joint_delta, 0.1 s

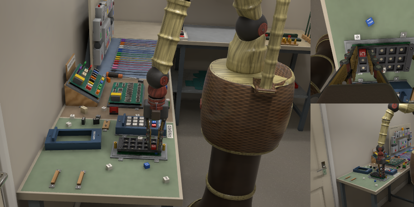R joints -42 26 40 99 1 15 -55, 382 316 61, 0 0 -100, 99 10 0, 24. Torso joints 383. Base. Camera 284 1449 797, 8 -89 -44, -99 -11 5

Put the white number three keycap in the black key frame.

R494488496508482507519503 B500500500
